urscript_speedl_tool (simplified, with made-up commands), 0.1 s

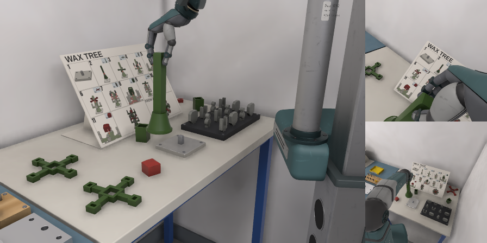R -63 151 918, -11 98 -15, -82 -1 57, 20, tips 16 27 124, 24 61 125, 5 63 125. Base. Camera 1220, 0 34 94, 100 -1 0

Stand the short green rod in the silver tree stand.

speedl(in_tool([-0.140, -0.097, -0.016, -0.02, -0.01, 0.20]), a=5)
rq_move(240)
set_thumb([0.000, 0.000, 0.000])
set_index([0.000, 0.000, 0.000])
set_middle([0.000, 0.000, 0.000])
set_base([0.000, 0.000, 0.00])
